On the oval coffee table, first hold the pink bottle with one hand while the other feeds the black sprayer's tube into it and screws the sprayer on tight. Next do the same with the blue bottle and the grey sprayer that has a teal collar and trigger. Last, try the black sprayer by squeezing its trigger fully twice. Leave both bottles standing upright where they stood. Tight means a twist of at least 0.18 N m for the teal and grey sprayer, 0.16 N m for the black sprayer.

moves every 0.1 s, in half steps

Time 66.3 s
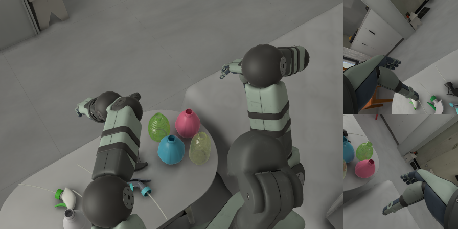C557 R556736434500600499425500566080t513490603i518589604m503590605r489590602e553647379 L452722392500600500576500435081t513510603i518411604m503411605r489410602e476657308

R500498498 L500498498
hold
Li501500500r500509501
Lm501500500r500536496
Li502500500m502500500r502553473
Lr502543457
Lr502520463
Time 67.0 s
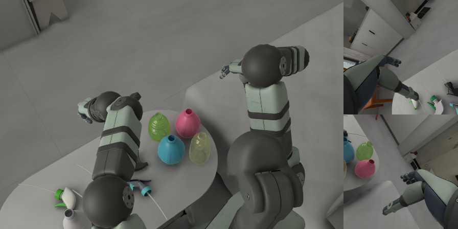C557 R556736434500600499425501566080t513490603i518589604m503590605r489590602e553647379 L452722392500600500576500435081t513510603i520411604m505411605r491464577e476657308

hold
Lr500501494
Lr500499496
Rt500499500i500502500
Rt500493497i500508496m500505498r500502499 Lr500499498
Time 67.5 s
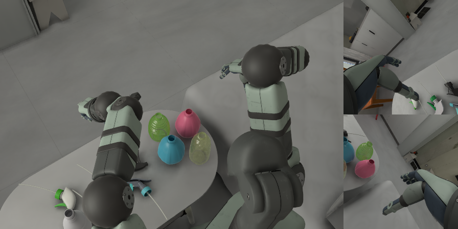C557 R556736434500600499425501566080t512489603i518589604m503590605r489590602e553647379 L452722392500600500576500435081t513511603i520411604m505411605r491467557e476657308

Rt499486493i500515491m500512493r500508496
Rt500483489i500518487m500516489r500515490
Rt500486489i500515489m500515489r500516489
Rt500492492i500511490m500510492r500510492
Ri500504496r500507494
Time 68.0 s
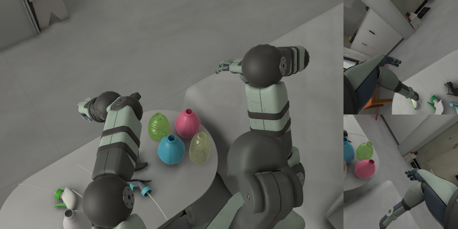C557 R556736434500600499425501566080t512470591i518609591m503609593r489607591e553647379 L452722392500600500576500435081t513511603i520411604m505411605r491466556e476657308

Rt500499498
Ri500497502m500500501r500501500 Li500501501
R498500498497500504500t500503503i500495504m500496503r500495504 L497502490502506502500t500496501i500506501m500504500
R498506500493502509500t500507506i500492506m500492506r500491507 L496510475503514507500t500493501i500510501m500507500
R494514499485506518500t500510508i500490507m500490507r500489508 L494520457504528511500t500491501i500511500m500510500
